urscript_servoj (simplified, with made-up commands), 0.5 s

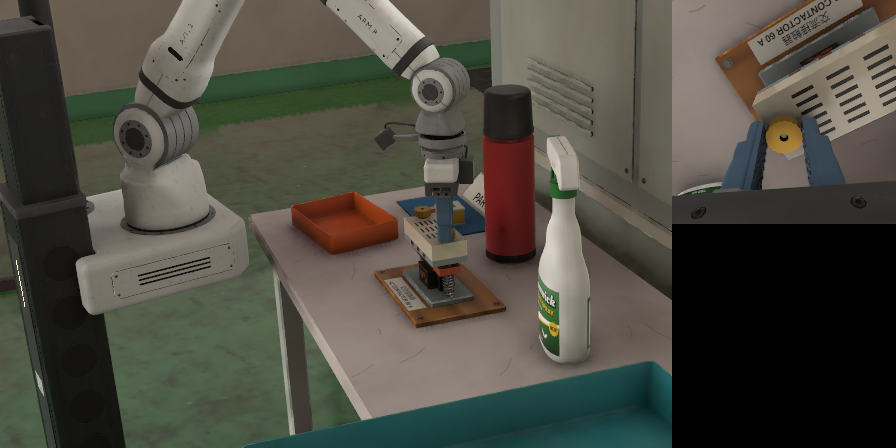R joints 55 30 104 0 47 -18, 359 -428 928, -1 0 -100, 60 80 0, 26. Torso joints 481. Camera -471 -1783 1553, 40 84 -36, 89 -46 -8
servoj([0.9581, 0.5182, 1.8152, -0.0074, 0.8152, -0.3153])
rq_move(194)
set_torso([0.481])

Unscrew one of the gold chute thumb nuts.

servoj([0.9586, 0.5245, 1.8041, -0.0031, 0.8231, -1.4238])
rq_move(213)
